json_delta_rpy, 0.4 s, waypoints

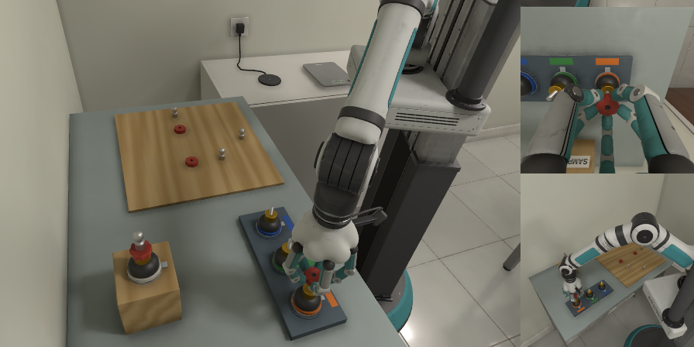R 287 582 110, 0 0 -100, 51 86 0, 30, tips 0 -22 146, 22 -7 146, 13 18 146, -14 19 146, -21 -7 146. Base. Camera 410 991 668, -2 -77 -64, -100 -5 8

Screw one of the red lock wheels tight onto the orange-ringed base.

{"arm": {"position": {"x": -0.4, "y": -0.4, "z": -2.2}, "grip": 0.09, "thumb": {"thumb_x": 0.0, "thumb_y": 9.2, "thumb_z": -4.3}, "index": {"index_x": -11.2, "index_y": 5.1, "index_z": -5.8}, "middle": {"middle_x": -7.8, "middle_y": -10.8, "middle_z": -6.6}, "ring": {"ring_x": 9.0, "ring_y": -11.0, "ring_z": -7.0}, "little": {"little_x": 12.0, "little_y": 2.0, "little_z": -6.0}}, "base": {"forward": 0.1, "left": -0.1, "turn_left": 0.0}}
